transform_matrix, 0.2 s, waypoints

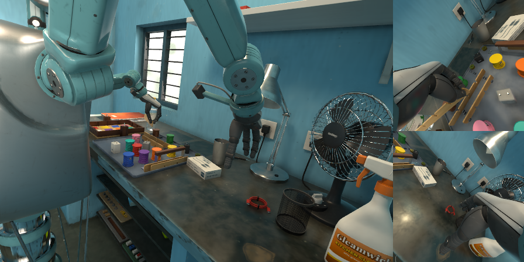R 302 -500 206, 0 0 -100, 100 0 0, 96, tips 15 -12 123, 21 106 124, 4 106 125. L 537 77 138, 4 2 -100, -88 47 -2, 0, tips 15 -40 124, 22 -53 125, 5 -55 125. Base. Camera -135 -672 376, 79 56 -25, 60 -79 13
right matrix: -0.001 1.000 0.000 0.302 1.000 0.001 0.001 -0.500 0.001 0.000 -1.000 0.206; gripper: 0.096; thumb: 0.015 -0.012 0.123; index: 0.021 0.106 0.124; middle: 0.004 0.106 0.125
left matrix: -0.470 -0.882 0.039 0.537 -0.882 0.471 0.021 0.077 -0.037 -0.025 -0.999 0.138; gripper: 0.000; thumb: 0.015 -0.040 0.124; index: 0.022 -0.053 0.125; middle: 0.005 -0.055 0.125
base: 0.000 0.000 0.000

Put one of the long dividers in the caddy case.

right matrix: -0.001 1.000 0.000 0.302 1.000 0.001 0.000 -0.500 0.000 0.000 -1.000 0.206
left matrix: -0.606 -0.794 0.042 0.520 -0.795 0.607 0.014 0.117 -0.036 -0.025 -0.999 0.138; thumb: 0.017 -0.058 0.117; index: 0.020 -0.042 0.120; middle: 0.004 -0.049 0.122
